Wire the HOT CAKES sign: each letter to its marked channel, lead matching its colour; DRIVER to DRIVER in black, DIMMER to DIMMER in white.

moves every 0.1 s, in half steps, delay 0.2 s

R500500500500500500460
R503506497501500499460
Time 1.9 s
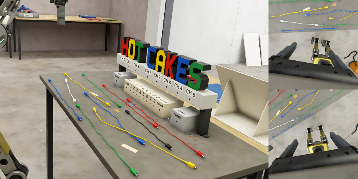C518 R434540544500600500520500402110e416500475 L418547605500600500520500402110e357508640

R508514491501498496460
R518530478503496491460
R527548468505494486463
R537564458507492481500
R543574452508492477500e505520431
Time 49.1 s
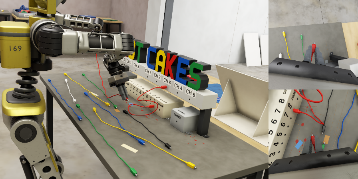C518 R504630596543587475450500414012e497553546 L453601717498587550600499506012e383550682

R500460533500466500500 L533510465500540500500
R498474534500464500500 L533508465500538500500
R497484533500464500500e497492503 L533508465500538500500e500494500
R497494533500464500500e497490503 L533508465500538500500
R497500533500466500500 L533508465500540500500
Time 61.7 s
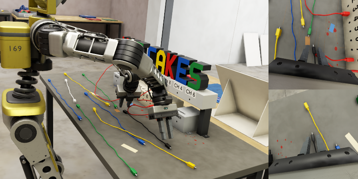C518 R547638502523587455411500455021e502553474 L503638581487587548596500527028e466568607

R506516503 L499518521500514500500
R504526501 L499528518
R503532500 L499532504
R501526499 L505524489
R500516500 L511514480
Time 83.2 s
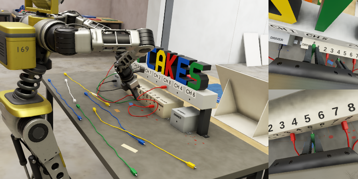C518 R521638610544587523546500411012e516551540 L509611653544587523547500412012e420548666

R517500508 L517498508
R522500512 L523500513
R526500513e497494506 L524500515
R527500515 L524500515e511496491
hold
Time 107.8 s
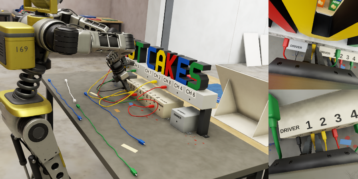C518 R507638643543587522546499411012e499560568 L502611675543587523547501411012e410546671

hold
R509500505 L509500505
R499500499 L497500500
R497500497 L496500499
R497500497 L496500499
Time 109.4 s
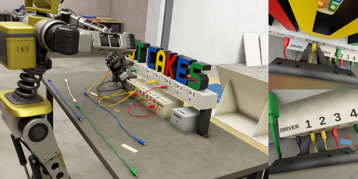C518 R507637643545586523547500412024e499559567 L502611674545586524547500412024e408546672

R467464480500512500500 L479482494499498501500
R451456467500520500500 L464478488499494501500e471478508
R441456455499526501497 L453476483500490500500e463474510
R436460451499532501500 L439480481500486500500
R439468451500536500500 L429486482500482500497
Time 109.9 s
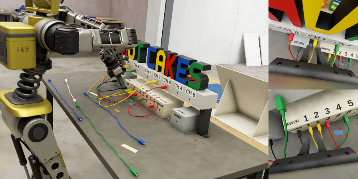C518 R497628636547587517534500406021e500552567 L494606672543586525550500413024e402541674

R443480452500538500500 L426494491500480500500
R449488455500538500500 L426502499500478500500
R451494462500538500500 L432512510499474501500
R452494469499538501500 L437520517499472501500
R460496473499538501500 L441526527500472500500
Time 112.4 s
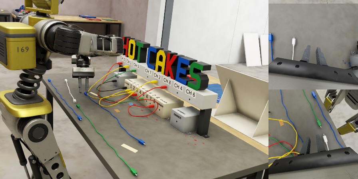C518 R449634605512586451403500477021e486565578 L431629690491587549599500517021e372551678

R497502500
L500500500
hold
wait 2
B499500505
B495500519
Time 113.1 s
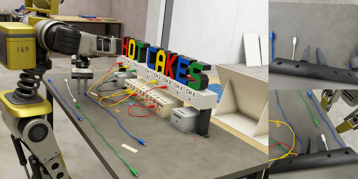C518 R447635605510586451402500480021e485567578 L431629690491587549598500519021e372552678

L497500500 B491500535
B488499544
R497500500 B489499540
B494500524
hold
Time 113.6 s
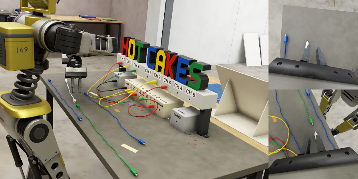C518 R437635607516586452405500469021e478567585 L411629689485587548595500530021e354552671

L504502501
R503500500 L503500500
hold
hold
hold
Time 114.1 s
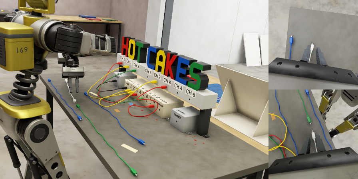C518 R437635608516586453405500468021e477567585 L409629689484587547595500532021e352552670

R503512494 L500524503
R505526489 L499548504
R507532487 L497558506
R505530489 L500554506
R504528493 L500544503
R501526499 L500532500
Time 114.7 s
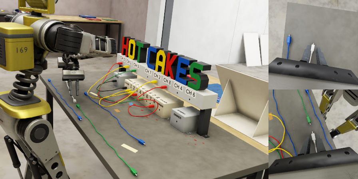C518 R438640606517586452405500468021e478569584 L409639690484587547595500532021e356556671

R500520500 L500520500
R500512500501498501500 L500512500
R500506500
R500502500500500500500
hold
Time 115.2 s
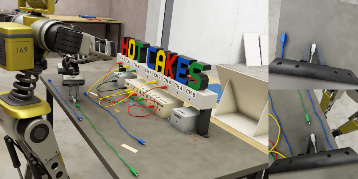C518 R438645605516587453406500467021e478572584 L409645690484587547595500532021e357559671

R500500500500500500479 L500500500500500500479
hold
hold
hold
hold
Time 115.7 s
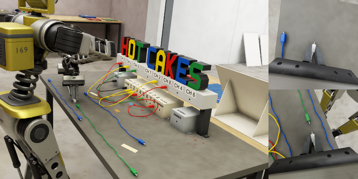C518 R438645605516587453406500467012e477572584 L409645690484587547595500532012e357559671

hold
R500492503500496500500 L500496500
R500480503500492500500 L501490499500502500500
R503464503500484500500 L501480499500504500500
R510450504500476500500 L503470497500504500500
R518438504500470500500 L507460490500506500500
R528432502499466499500 L515454484500508500500
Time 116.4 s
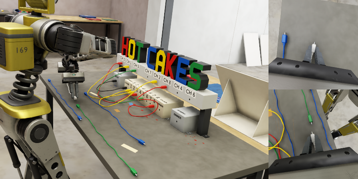C518 R439638606522587455410500456012e478567585 L409641690485587548596500530012e356557671

R540432499499464499500 L523448478500510500500
R548434496500462500500e534436488 L526446475500512500500
R551434493500462500500e532424484 L533444471500512500500e514474502
R551434493499464499500e526416481 L539442468500512500500e524470504
R551434493499464499500e523416475 L541442465500512500500e531472505
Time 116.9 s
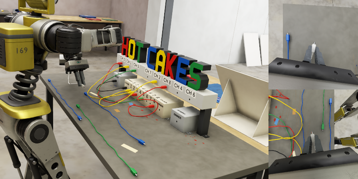C518 R450620605535587466430500429012e485551583 L415627684490587549598500520012e356552671

R551438493499462501500e525420468 L540446466500512500500
R548446493499462501500e522426465 L541444465500514500500
R549460494500464500500e524444463 L541444465500514500500
R551474493500464500500 L544448465500514500500
R551488493499464499500 L546456463500514500500
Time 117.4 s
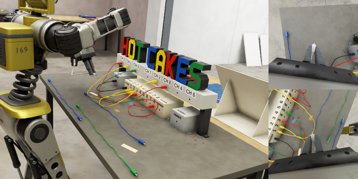C518 R463605603545587479458500409012e492531574 L427612674496587550600500508012e363545671

R549496494500464497500 L550466459500514500500
R547500494500462500500 L551476458500516500500
R547500494500462500500 L555486453500518500500
R548500493500464500500 L559492452500518500500
R548500493500464500500 L561498450500518500500
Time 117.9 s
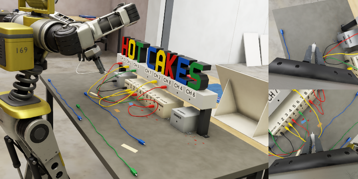C518 R476603601550587496492500400012e501528563 L440603663504586550600500493012e377540670

R547500494500462500500e541504442 L559500449500518500500
R547500494500462500500e539508438 L559502449500518500500
R547502494500464500500 L562502449500520500500
R547504494500464500500 L561506450499520499500
R545506493500464500500 L558510450499518499500
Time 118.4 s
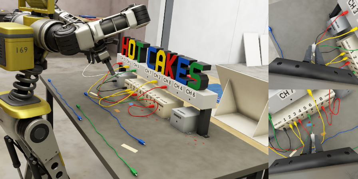C518 R489603600548587513527500404012e511528547 L456603649511586549597501476012e394540666

R545510493500462500500 L557516452500518500500e556502473
R545514493500462500500 L558522450500518500500
R545518493500462500500 L557526452500518500500
R545518493500462500500 L555530453500518500500
R544518492500464500500 L553530456500518500500
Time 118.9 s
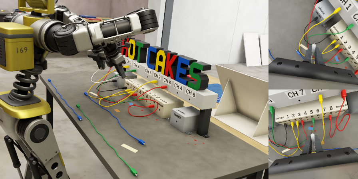C518 R500606598542587527555500417012e517530532 L470607637519587546592500462012e407541660

R544516492501464499500 L550528456499516499500
R539516493501466499500 L541524462499514499500
R534514493500470500500e503528445 L533518471501510499500
R524510495500478500500 L522514482500508500500
R516506498500486500500 L514508488
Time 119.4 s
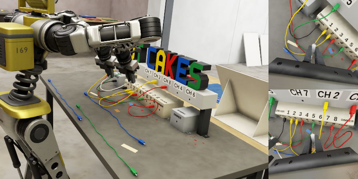C518 R511611596531586540579500439012e519536513 L483615626525587543586500449012e419546651

R506502500 L507504496
R503500500
L500500500
hold
hold
B500500499
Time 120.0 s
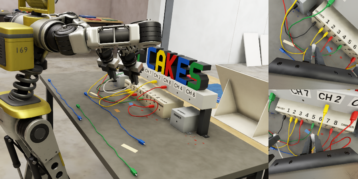C518 R514612596527587542584500446012e519539508 L486616624526587542585500447012e422548649

B500500492
B499500479
L501500499 B497500464
R500500497 L501500496501502499500 B496500451
B496500441
R500500497 B495500433
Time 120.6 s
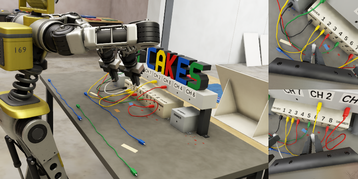C518 R517612586530587540580500440012e514539495 L491616616530587540580500440012e431548645

B495501428
R500500497 L501498499 B495501426
B495500429
L500500500 B495500435
B496500444
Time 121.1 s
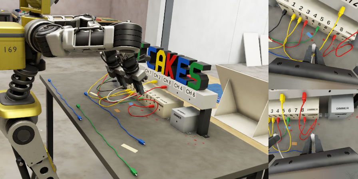C518 R520612552539586531562500421012e493539465 L503616588540586531562500421012e453548632

B497500454
R500500503 L500500503 B498500468
B499500483
R500500503 L500500503
R502500504 L500500503
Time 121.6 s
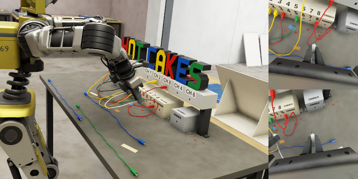C518 R518612531544586524548500412012e479539451 L507616569544586524548500412012e463548622

hold
hold
hold
R507504501 L511494503
R516512504 L528488505
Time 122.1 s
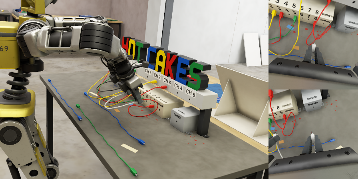C518 R518612530544587524547500412012e479539451 L507616568545586523547500412012e463548622

R526522508 L553478508
R537530510 L571472512
R551538513 L583474517
R560546515 L584486519500502500500
R563550515 L576516519
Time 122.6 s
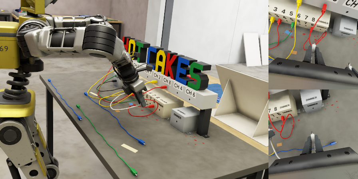C518 R525617532544587524547500412012e483542456 L519611571544587524547500412012e464546620

R564550517 L560546518
R564546517500502500500 L541564514
R559542520 L527572506
R552536521e521518550 L516570501
R545530523 L508562494
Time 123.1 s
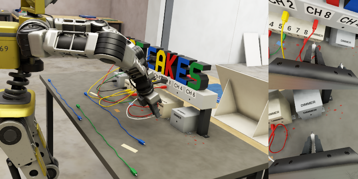C518 R542630536544587523546500411012e490548468 L536620575544587523546500411012e465555614

R533522520 L504554493
R522516518 L504548493
R515508514 L503534494
R509504508 L500522497
L501510499
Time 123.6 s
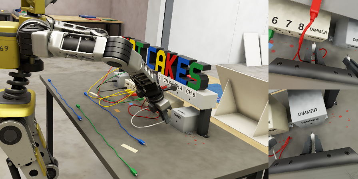C518 R551637542544587523546500411012e493552478 L538636574544587523546500411012e465564608

R501500501
R500500500 L500500500
hold
hold
hold
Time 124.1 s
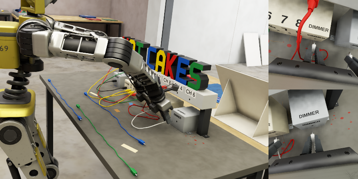C518 R552637543544587523546500411012e494553478 L538638574544587523546500411012e465565607

R513502501 L503502503
R524504501 L506504503
R524504504 L510504504
R519500507 L513502507
R516498509 L514500508
R516500509 L514500508
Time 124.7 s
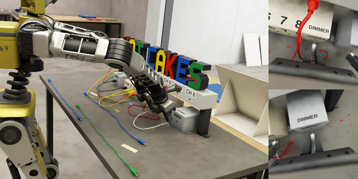C518 R556638543544587523546500411012e494554481 L540638574544587523546500411012e464566606

R519500509 L519498509
R523500511 L523500513
R526500513 L527500515
R527500515501500496500 L526500513
R524500512 L523500513
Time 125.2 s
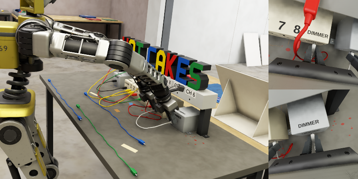C518 R559638545543587523546500411012e495556485 L543638576543587523546500411012e464567603

hold
hold
R510500504 L510500507
R499500499 L499500499
R496500499 L496500499
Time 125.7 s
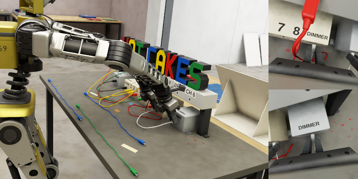C518 R559638545543588522546500411012e495556485 L543638576542588523546501411012e464567603

R496500499
hold
hold
R497500500500500500512 L497500500500500500512
hold
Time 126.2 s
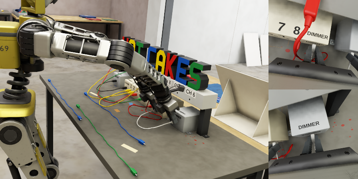C518 R559638545545586523546500411012e495555483 L543638576544587523546500411012e464566605

hold
hold
R500498497 L499496499
R497492494 L494490500
R488482489500502500500 L484480496500496500500
R478472482500506500500 L471470492500492500500
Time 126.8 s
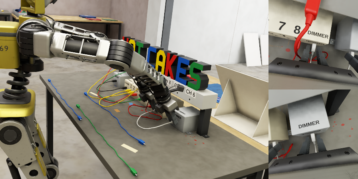C518 R559638544545586523546500411024e494555483 L542638576544587523546500411024e464565606

R468464473500512500500 L453462486500486500500
R455458463500520500500 L436454483500478500500
R444458461500526500497 L423456491501472501497
R437462462500530500500e482464458 L417464501501468501500
R440470465499534501500 L416474519500466500500
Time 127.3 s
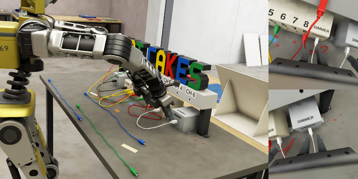C518 R550629538547586518536500407024e491546472 L530628573542586528557500418023e465557612

R447478466500536503500 L415484541499468501500
R455486469501536501500 L415490555499468501500
R462492473500536500500 L418494560500468503500
R470496477499536501500 L424496560501466501500
R475500479499536501500 L431498559501464501500
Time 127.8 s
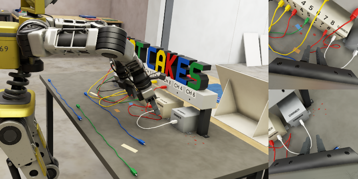C518 R536622528550586503505501400021e488542465 L508622582532587539578499438021e462552625

R480500481500534500500 L436500556501462501500
R481500482500534500500 L439500553500462500500
R484500482499536501500 L441502551499462501500
R484502482499536501500 L442500553500462503500
R484502482500534500500e504504507 L443502551501462501500e478488537
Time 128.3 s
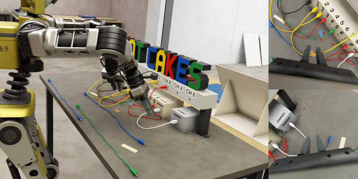C518 R530622523548586486472500404021e489543468 L490622597517587547594499467021e458553637

R481504482500534500500e505500513 L442502550500462500500e480484536
R481508482500536500500 L442504550500462500500
R483514484500536500500 L441512551501464501500
R483520484500534500500 L442518550501464501500
R481526482500534500500 L443524548500462500500
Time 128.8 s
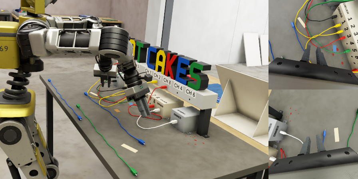C518 R525623518541586471442500418021e491544471 L474623611499587550600500502021e451551648

R481528482500534500500 L442528550500462500500
R480530484500534500500 L442530550500462500500
R485530481500532500500 L445530547500466500500
R491530478500526500500 L450532544500472500500
R496528475500518500500 L456530541499478501500
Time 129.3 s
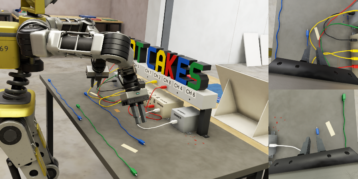C518 R520630514530586460419500441021e492549473 L459630624482587547593499536021e439556660

R502526474500510500500 L466528536500486500500
R505522477 L477522528501494501500
R507514484500502500500 L486514517
R504506490 L495508509500500500500
R501502496
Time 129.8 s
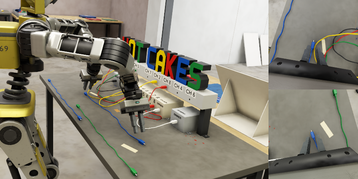C518 R520637507525587456413500451021e491553471 L449637633475586544587500549021e430559666

L499502501
hold
L500500500
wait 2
R504504498500492500500 L492502517500500500497
R507506498500484500500 L481506534
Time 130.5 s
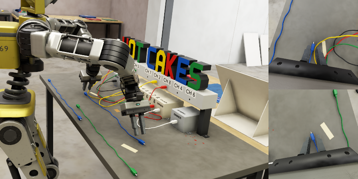C518 R520638506525586456413500451021e491553471 L449638634475587544587500549021e430559667

R506508497500480500500 L476508543
R506508497500480500500 L477510539
R504514498 L487524523
R503518500500496500500 L497536503
R500520500 L507530487
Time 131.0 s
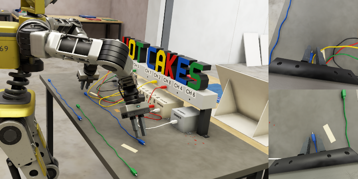C518 R522640506531586460421500439021e490553469 L444641643476587544587500549018e421559671

R501518499 L515514476e533508482
R500516500 L518504470e538500481
R500514500 L518502470e531506482
R500508500 L513502477e519508488
R500504500 L508500486e513504493
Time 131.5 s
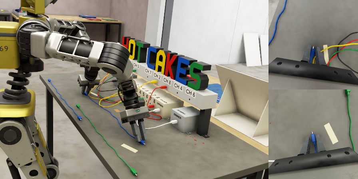C518 R522645506531586460421500439021e491556470 L447645637475586544587500549018e429562667

Le506500497
hold
hold
R500500500500500500479 L500500500500500500482
hold
hold
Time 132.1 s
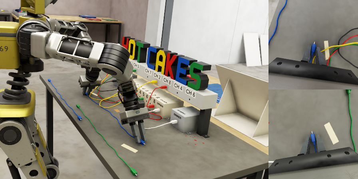C518 R522645506531586460421500439021e491556470 L448645635475586544587500549018e430562666

hold
hold
hold
R496496499 L494494495
R490488499 L488486489
R484476499500498500500 L482472481500504500500
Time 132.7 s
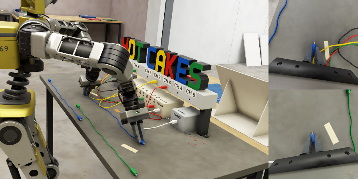C518 R522645506531586460421500439012e491556470 L448645635475586544587500549012e430562666

R477466501500494500500e497474486 L481458474500510500500
R476454505500488500500 L489444468500518500500
R479444510500484500500 L500436467500526500500
R489442517499478501500 L515438470500532500500
R501446528499474501500 L530446477501534501500
